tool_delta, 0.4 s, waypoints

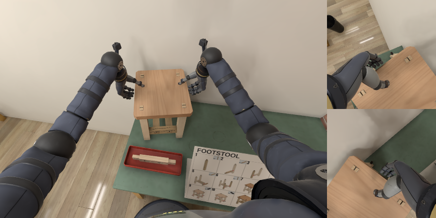R 109 531 536, -69 71 16, 73 65 24, 58, tips 15 10 124, 21 83 125, 4 84 125, -12 84 122, -26 82 111. L -129 533 518, 65 72 25, 76 -64 -13, 58, tips 15 -11 124, 21 -83 126, 4 -84 125, -12 -84 122, -28 -86 110. Base. Head -14 54. Camera 843, 0 80 59, 100 0 0

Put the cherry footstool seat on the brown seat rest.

R493508519500500499501t500500500i500500500m500500500r500500500l499504498 L494492520500500500499t500500500m500500500r500500500l500500500 B500500500
